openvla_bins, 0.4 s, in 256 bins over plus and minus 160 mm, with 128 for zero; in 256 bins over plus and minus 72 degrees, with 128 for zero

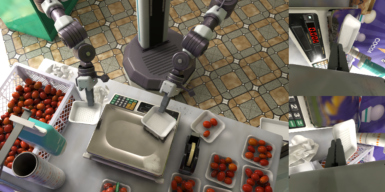R -216 45 1108, 6 93 35, -12 36 -93, 1. L 65 70 1087, -36 90 26, -41 10 -91, 1. Camera 1156, -2 -43 -90

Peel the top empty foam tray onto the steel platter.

116 151 166 128 131 133 0 130 139 137 127 127 128 0
